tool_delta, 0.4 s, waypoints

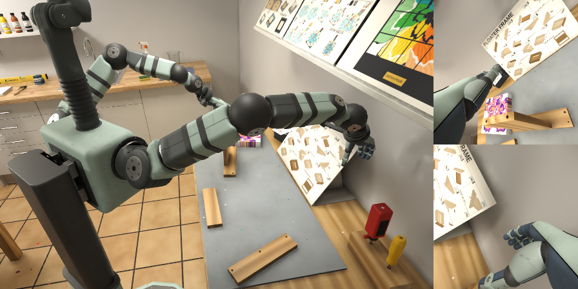R 386 497 681, -5 100 4, 85 2 53, 69, tips 13 0 105, 17 82 106, 3 81 105, -10 82 102. L -20 512 1024, -1 100 0, -89 -1 -45, 25, tips 47 -87 63, 23 -120 81, 4 -129 86, -15 -122 82. Base. Camera 816, -3 53 85, 100 7 0

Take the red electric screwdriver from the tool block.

R347484548497494544503t500497499i500500499m500501500r500500500 L500500500t500500500i500500500r500500500 B500500500
